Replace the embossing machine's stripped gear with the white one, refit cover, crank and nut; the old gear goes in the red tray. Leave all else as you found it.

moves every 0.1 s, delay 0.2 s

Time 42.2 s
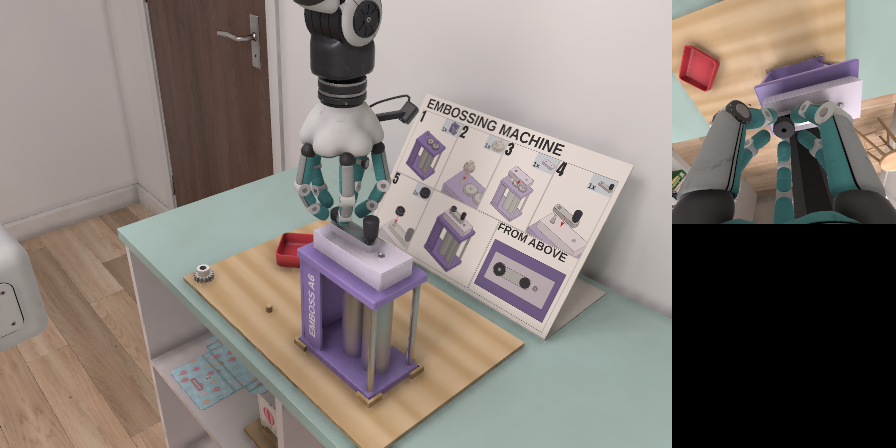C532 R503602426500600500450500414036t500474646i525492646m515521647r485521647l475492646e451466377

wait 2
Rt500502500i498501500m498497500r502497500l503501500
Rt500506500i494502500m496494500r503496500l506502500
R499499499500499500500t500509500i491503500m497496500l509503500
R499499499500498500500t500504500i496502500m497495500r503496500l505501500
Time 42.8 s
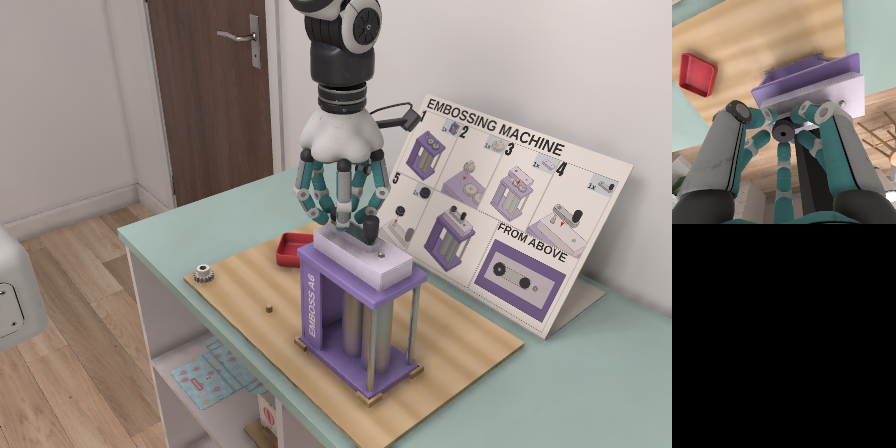C532 R503603426500600500446500416035t500474646i525492646m515521647r485521647l476492646e451466378

R500499499500497500500t500502500i495502500m497496500r503496500l501500500
R500500498500493500500t500499500i500500499m500499500r503496500
R500500499500484500500t500505498i493502497m497495497r503496497l507503497
R500500499500474500500t500509496i488503494m494490493r507492494l514505493
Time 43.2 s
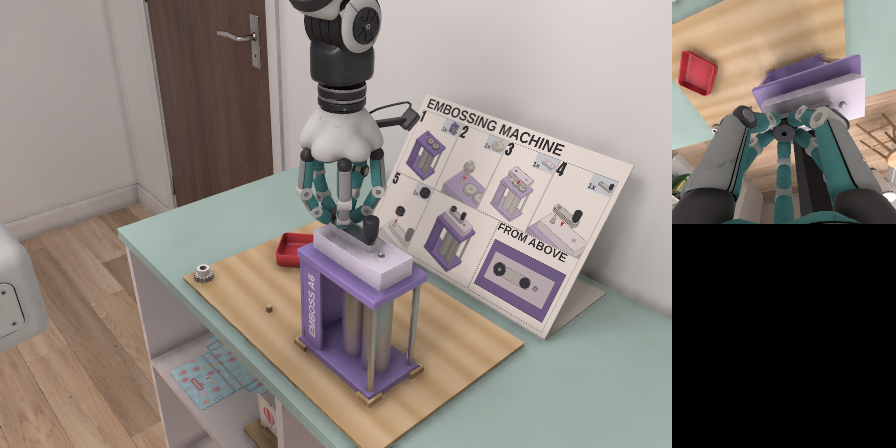C532 R503603426500600500448500414025t500480647i520494647m512517647r488517647l480493647e451466378

R500500499501462500500t500512494i484505491m491487491r509489491l517507490
R500499499501453500500l516506491
R500499498500448500500i485504492m492487492r508488492
R500499498500447500500
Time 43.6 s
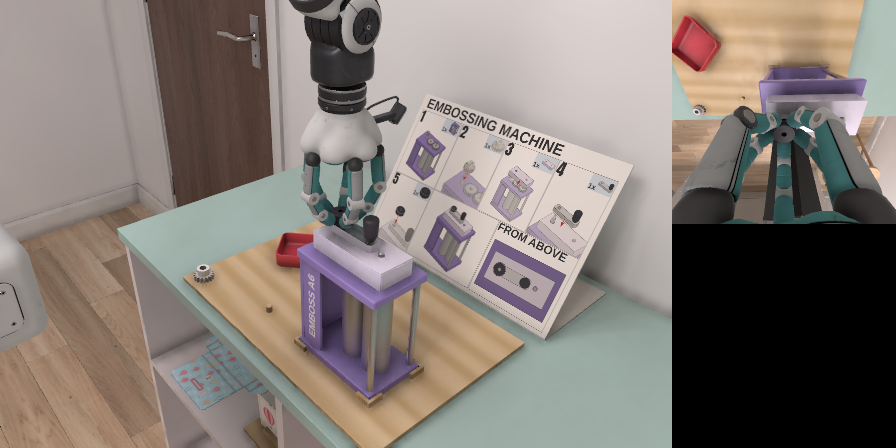C532 R503603426500600500483500402022t500481646i518494646m511516646r489516646l482494647e451467378

R500499499500447500500
R500499499500447500500
R500499499500447500500
R500499498500447500500
